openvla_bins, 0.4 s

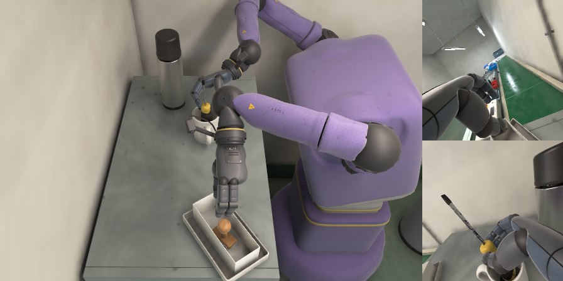R -13 -101 1013, -14 97 -20, -98 -11 15, 19, tips 16 24 105, 26 58 106, 7 58 106. L 19 124 731, -11 88 46, -19 -47 86, 42, tips 17 -11 106, 26 -69 107, 7 -69 107. Camera 814, 0 -68 -74

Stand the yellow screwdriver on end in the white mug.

129 141 145 128 128 128 12 128 128 128 128 128 128 128 128 128 128 128 128 128 128 128 129 128 128 128 128 128 128 128 128 128
